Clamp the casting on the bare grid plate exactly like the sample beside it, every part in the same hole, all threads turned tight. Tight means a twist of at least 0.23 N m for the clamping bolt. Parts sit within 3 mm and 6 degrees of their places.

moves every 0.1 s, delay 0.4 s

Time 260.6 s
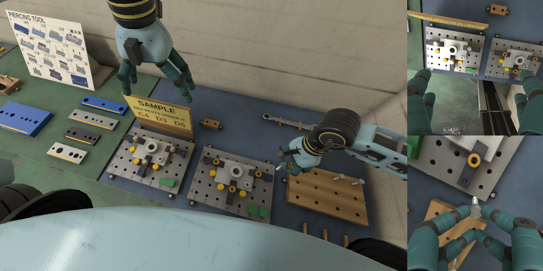C561 R571629296500600502472498596010t519488630i519514631m481505628r481495628e628563242 L479564315500600500599500486112t519566631i519434631m481434631r481566631e407526298

hold
R498501498
hold
hold
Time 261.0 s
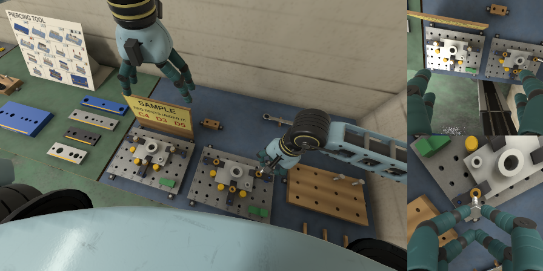C561 R557629295498600502429498571010t519488630i519514631m481505628r481495628e623569254 L479564315500600500599500486112t519566631i519434631m481434631r481566631e407526298

hold
R500500499
R500501499500500499500
R500502498
R500502498
R500503498
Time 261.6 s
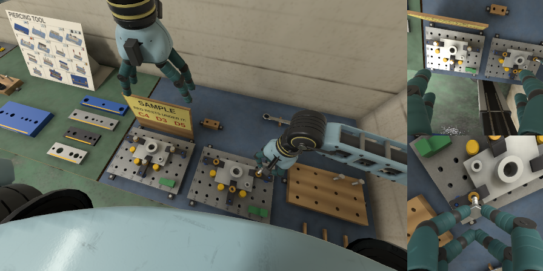C561 R556630295497600502427497568010t519488630i519514631m481505628r481495628e622569255 L479564315500600500599500486112t519566631i519434631m481434631r481566631e407526298

R500505498
R500506499
R500507499
R500507499
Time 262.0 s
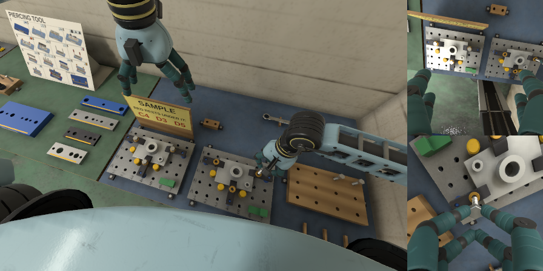C561 R556631295498600502427498568010t519488630i519514631m481505628r481495628e622570255 L479564315500600500599500486112t519566631i519434631m481434631r481566631e407526298

R500506499
R500506499
R500506499
R499506499
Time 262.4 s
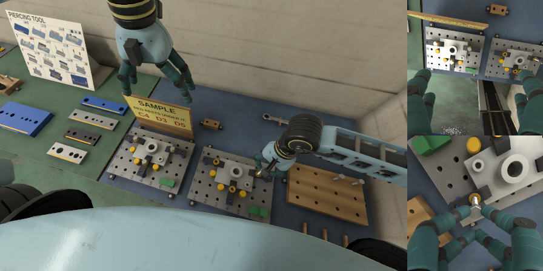C561 R556633295498600502427498568010t519488630i519514631m481505628r481495628e622570255 L479564315500600500599500486112t519566631i519434631m481434631r481566631e407526298

R499506499
R500506499
R500506498
R500506499
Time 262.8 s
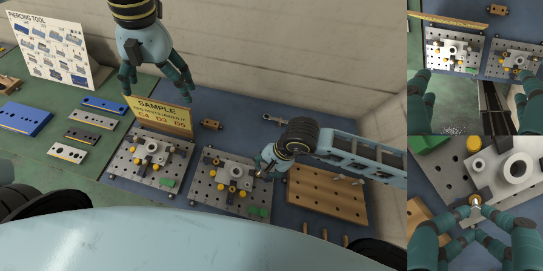C561 R556636295498600502427498568010t519488630i519514631m481505628r481495628e622571254 L479564315500600500599500486112t519566631i519434631m481434631r481566631e407526298

R500506499
R500506499
R500506499
R499506499
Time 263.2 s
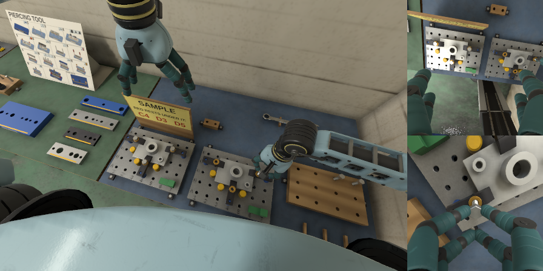C561 R556638295498600502427498568010t519488630i519514631m481505628r481495628e622572254 L479564315500600500599500486112t519566631i519434631m481434631r481566631e407526298

R499506499
R500506499
R500506499
R500504499
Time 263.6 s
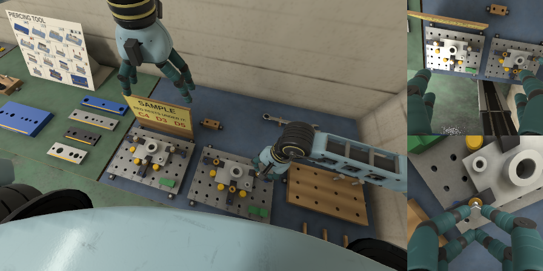C561 R556641295498600502427498568010t519488630i519514631m481505628r481495628e621573254 L479564315500600500599500486112t519566631i519434631m481434631r481566631e407526298

hold
hold
hold
R502500497500523499500
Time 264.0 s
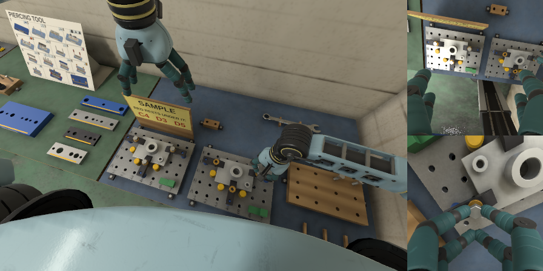C561 R556643295498600502427498568010t519487630i519514631m481505628r481495628e621574254 L479564315500600500599500486112t519566631i519434631m481434631r481566631e407526298

R503500494500545499500t500520491i500466479
R504500491500561499500
R503500490499565500500
R501500490499566500500
R499500490499566500500
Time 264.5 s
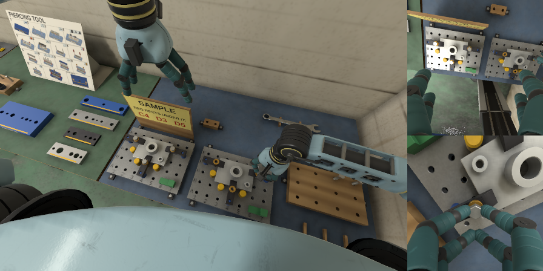C561 R557643295499600502432498573010t519487630i519514631m481505628r481495628e621574254 L479564315500600500599500486112t519566631i519434631m481434631r481566631e407526298

R497500490500565500500t500519491i500468480
R496500491500565501500
R494500492500566501500i500468481m500478486r500522486
R492500493500566500500
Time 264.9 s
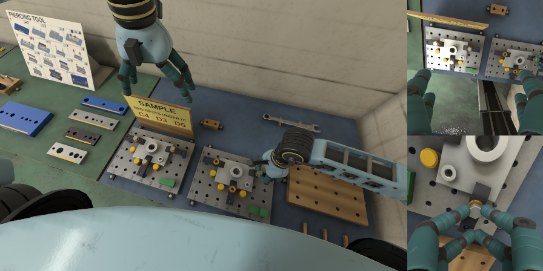C561 R558643292500600501503499600010t519487630i519514631m481505628r481495628e621576251 L479564315500600500599500486112t519566631i519434631m481434631r481566631e407526298

R491500495500566500500
R490500496500566500500
R490500498500566500500
R490500500500566500500
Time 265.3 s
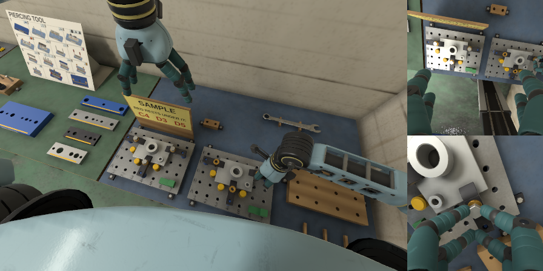C561 R556643289500600500574500567010t519487630i519514631m481505628r481495628e621579248 L479564315500600500599500486112t519566631i519434631m481434631r481566631e407526298

R490500502500565500500
R491499504500565500500
R492499506500565500500
R494499507501566500500
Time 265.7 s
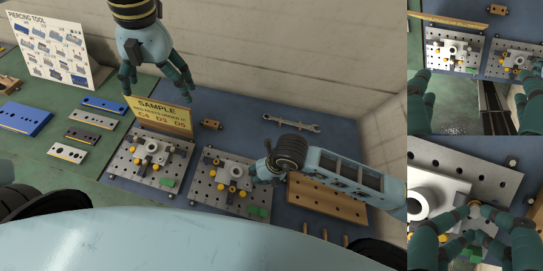C561 R553643288500600500600500491010t519487630i519514631m481505628r481495628e618585248 L479564315500600500599500486112t519566631i519434631m481434631r481566631e407526298

R495499508501566500500
R497499509501566500500
R499499509500566500500e489512499
R501499509500565500500e492508501
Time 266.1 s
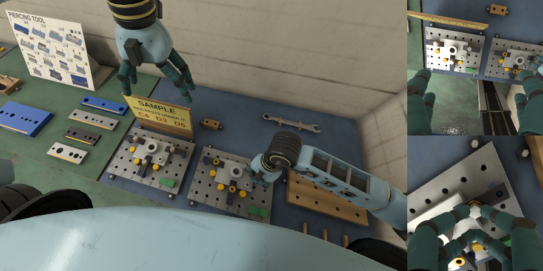C561 R550643289500600500562500421010t519487630i519514631m481505628r481495628e613591247 L479564315500600500599500486112t519566631i519434631m481434631r481566631e407526298

R503499508500565500500e497502504
R505499507501565500500e498501501
R506499506501566500500e501499501
R508499505500566500500e500500498
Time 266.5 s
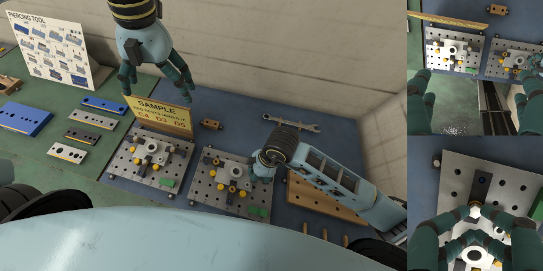C561 R549643293500600500484500401010t519487630i519514631m481505628r481495628e609596246 L479564315500600500599500486112t519566631i519434631m481434631r481566631e407526298

R509499503500566500500e502498498
R508499501500562500500e500501495
R506499500500543499500
R503498500500521500500
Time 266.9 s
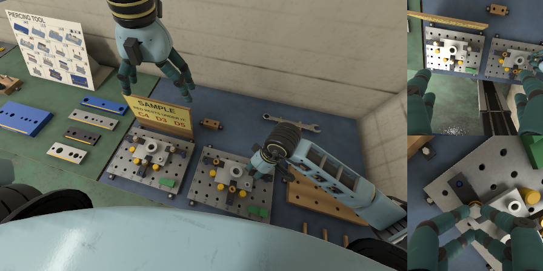C561 R551643295500600500418500443010t519487630i519513631m481505628r481495628e608597245 L479564315500600500599500486112t519566631i519434631m481434631r481566631e407526298

hold
hold
hold
R500500499500500500500
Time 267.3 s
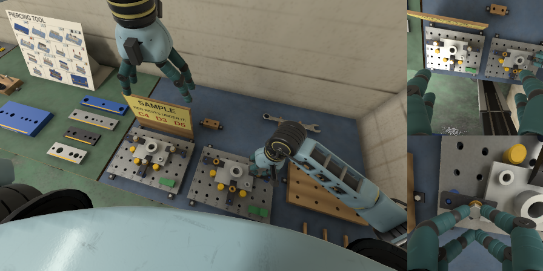C561 R554643296500600500401500513010t519487630i519513631m481505628r481495628e609597244 L479564315500600500599500486112t519566631i519434631m481434631r481566631e407526298

hold
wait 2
Rt500512495i500480490m500486492r500514492
Rt500502499i500496499m500498499r500502499
Rt500498500i500502500m500502500r500498500
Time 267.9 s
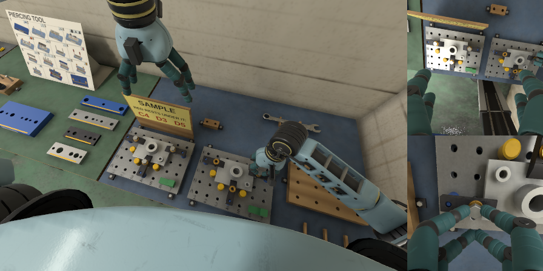C561 R554643296500600500402500519010t519487630i519513631m481505628r481495628e609597243 L479564315500600500599500486112t519566631i519434631m481434631r481566631e407526298

Rt500496500i500504500m500505500r500495500
Rt500494500i500506500m500510501r500491501
Rt500493500i500506500m500511502r500490502
Rt500497500i500503500m500510502r500491502
Rr500494502
R498499499500491500500m500504501r500496501
R495499500500471500500
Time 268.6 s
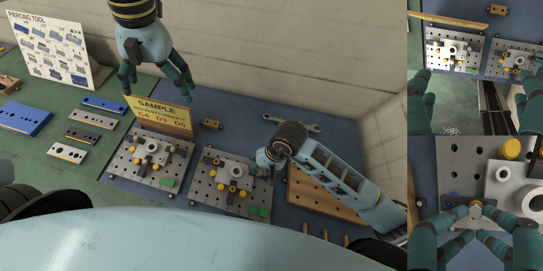C561 R554643296500600500402500519018t519483631i519518631m481510628r481490628e609597243 L479564315500600500599500486112t519566631i519434631m481434631r481566631e407526298

R492499500500451500500
R491499499500439500500
R491499496500435500500
R491499494500435500500r500499500
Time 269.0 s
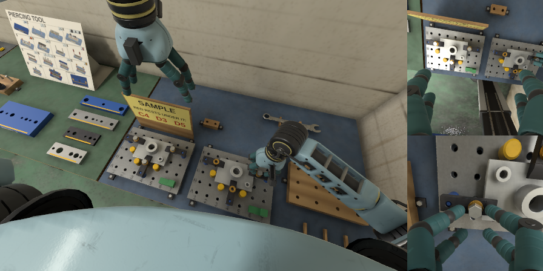C561 R554643296500600500401500517025t519479631i519521631m481519630r481481631e609597243 L479564315500600500599500486112t519566631i519434631m481434631r481566631e407526298

R493499491500435500500
R494499490500435500500
R496499490500435500500
R498499489500435501500
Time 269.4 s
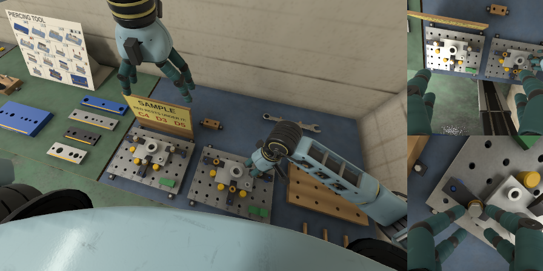C561 R551643296500600500413500451025t519479631i519521631m481520631r481480631e610594248 L479564315500600500599500486112t519566631i519434631m481434631r481566631e407526298

R501500489500435500500
R503500490500435500500
R504499490500435500500
R505499491499435500500
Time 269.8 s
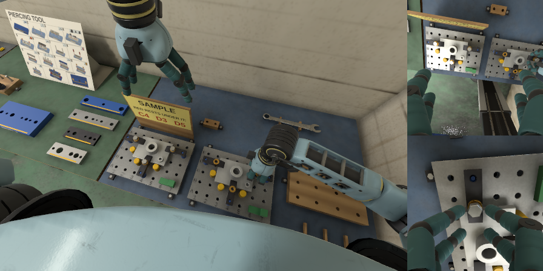C561 R549643293501600500475500403025t519479631i519521631m481520631r481479631e613590251 L479564315500600500599500486112t519566631i519434631m481434631r481566631e407526298

R507499492499435500500
R509500495500435500500
R510500496500435500500
R510500498500435500500
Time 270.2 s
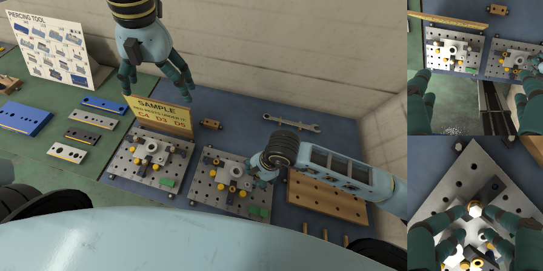C561 R550643290500600501553500415025t519480631i519521631m481520631r481479631e616584252 L479564315500600500599500486112t519566631i519434631m481434631r481566631e407526298

R509499500500435500500
R509499502500435500500
R508499504500435500500
R508500505499435500500
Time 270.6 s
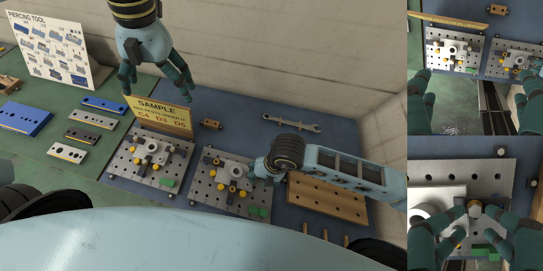C561 R553643288500600500598500480025t519480631i519521631m481520631r481479631e619579252 L479564315500600500599500486112t519566631i519434631m481434631r481566631e407526298

R506500507499435500500
R505499508500435500500
R502499509500435500500
R500499509500435500500
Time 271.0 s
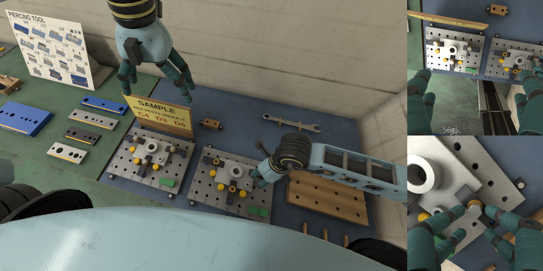C561 R556643289500600501582500558025t519480631i519521631m481520631r481479631e622575252 L479564315500600500599500486112t519566631i519434631m481434631r481566631e407526298

R499500507500443500500
R499499504500464500500
R499500501500484500500
hold
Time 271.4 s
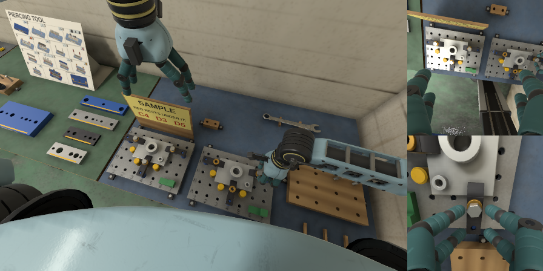C561 R558643292500600500515500599025t519480631i519521631m481520631r481479631e622572253 L479564315500600500599500486112t519566631i519434631m481434631r481566631e407526298

hold
hold
R500499499t500508500i500491500m500491500r500509500
Rt500503500i500494499m500495499r500506499
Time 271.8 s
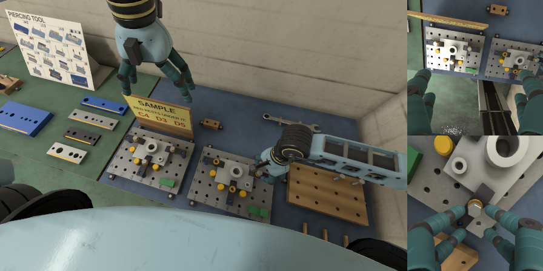C561 R557643294500600500464500593025t519480631i519521631m481520631r481479631e622571256 L479564315500600500599500486112t519566631i519434631m481434631r481566631e407526298

Rt500501500i500498500m500499500r500502500
Rt500499500i500495500m500496500r500504500
Ri500500501m500497501
Rt500499500i500501500
Rt500503500i500494498m500496499r500504499
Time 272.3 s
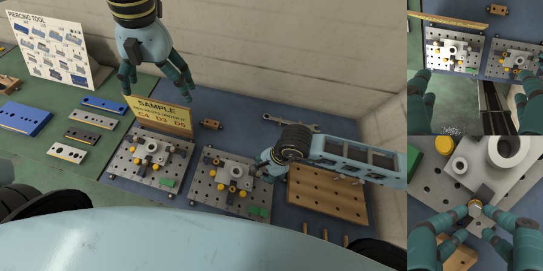C561 R557643294500600500463500593016t519484631i519516631m481515631r481484631e622571256 L479564315500600500599500486112t519566631i519434631m481434631r481566631e407526298

Rt500512496i500480491m500483492r500517492
Rt500520491i500469483m500473483r500527484
Rt500521489i500466480m500472482r500527482
R500499498500508500500t500521490m500476484r500524485
R501499494500529500500i500467480r500524485
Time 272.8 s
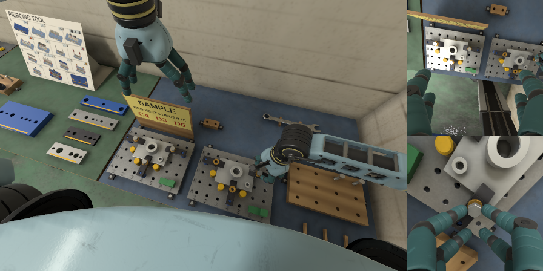C561 R557643294500600500463500593016t519483631i519516631m481512631r481488631e622571256 L479564315500600500599500486112t519566631i519434631m481434631r481566631e407526298

R501499491500549500500
R499499489500561500500e501503494
R497499489500564500500
R496499490500565500500
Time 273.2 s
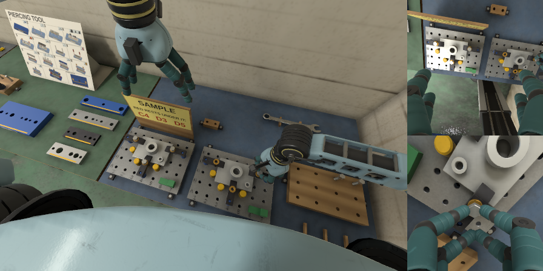C561 R557643293500600500466500594010t519486630i519513631m481505628r481495627e622571255 L479564315500600500599500486112t519566631i519434631m481434631r481566631e407526298

R494499491500565500500
R492499492500565500500
R491499494500565500500
R490499496500566500500
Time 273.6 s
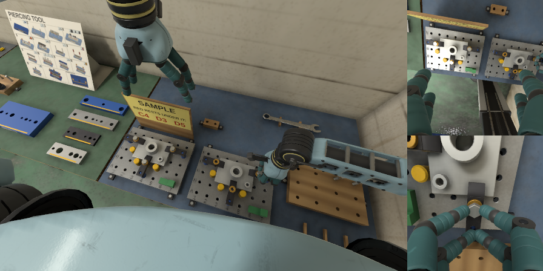C561 R557643291500600500531500595010t519486630i519513631m481505628r481495628e622572253 L479564315500600500599500486112t519566631i519434631m481434631r481566631e407526298

R489500498501566500500
R489500500501565500500
R489499502500565500500
R490499504500565500500
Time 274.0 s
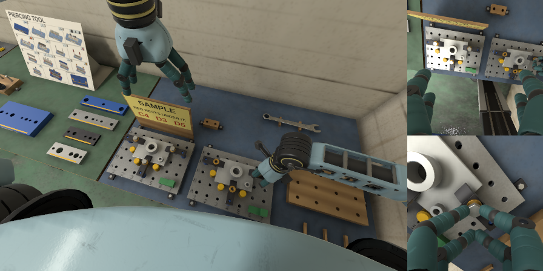C561 R555643288500600500590500543010t519486630i519513631m481505628r481495628e621575252 L479564315500600500599500486112t519566631i519434631m481434631r481566631e407526298

R491499506500565500500
R493500507501565500500
R494500508501565500500e491512501
R496499509501565500500
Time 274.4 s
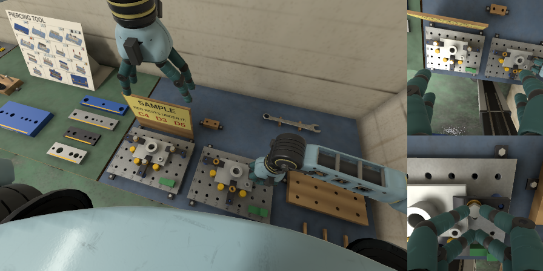C561 R552643288500600500593500463010t519486630i519513631m481505628r481495628e618581252 L479564315500600500599500486112t519566631i519434631m481434631r481566631e407526298

R498499510500565500500
R501499510500565500500
R503500509500565500500t500519491m500477485r500523485
R504500508501565499500
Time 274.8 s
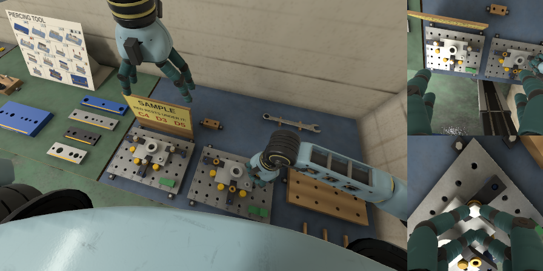C561 R549643290500600500538500407010t519486630i519513631m481505628r481495628e615586252 L479564315500600500599500486112t519566631i519434631m481434631r481566631e407526298

R506499507501565499500
R508499506500565500500
R509500504500565500500
R510500502500565500500
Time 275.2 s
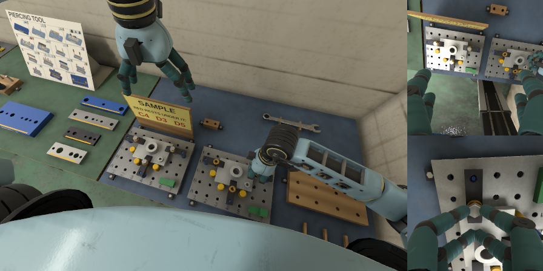C561 R549643294500600500459499409010t519486630i519513631m481505628r481495628e612590251 L479564315500600500599500486112t519566631i519434631m481434631r481566631e407526298

R509499500500557499500
R505499499500536499500
R502500499500516499500
hold
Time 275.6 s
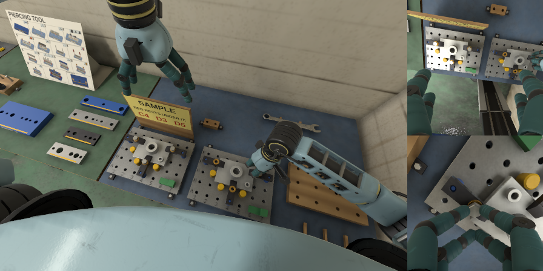C561 R552643296499600500405499467010t519486630i519513631m481505628r481495628e610595247 L479564315500600500599500486112t519566631i519434631m481434631r481566631e407526298

R500499499
hold
Rt500512495i500479490m500486492r500514492
Rt500502499i500496499m500497499r500503499
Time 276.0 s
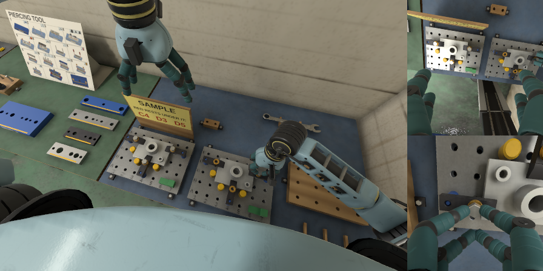C561 R554643296500600500402500519010t519486630i519513631m481505628r481495628e609597244 L479564315500600500599500486112t519566631i519434631m481434631r481566631e407526298

Rt500498500i500502500m500502500r500498500
Rt500496500i500504500m500503500r500496500
Rt500496500i500504500m500504500r500496500
hold
Rt500499500i500503500m500507501r500493501
Ri500503500m500508502r500492502
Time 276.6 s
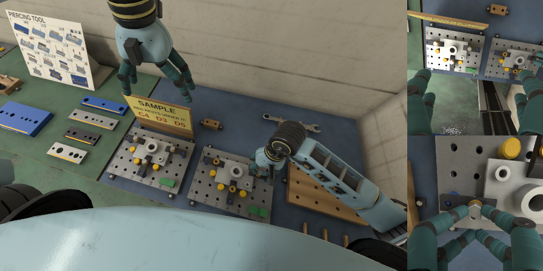C561 R554643296500600500402500519014t519484630i519515631m481507628r481493628e609597244 L479564315500600500599500486112t519566631i519434631m481434631r481566631e407526298

R499500499501492500500t500499501m500508502r500492502
R495500499501471500500m500506502r500494502
R492500499500451500500m500504501r500496501
R491499498500439500500m500503501r500497501
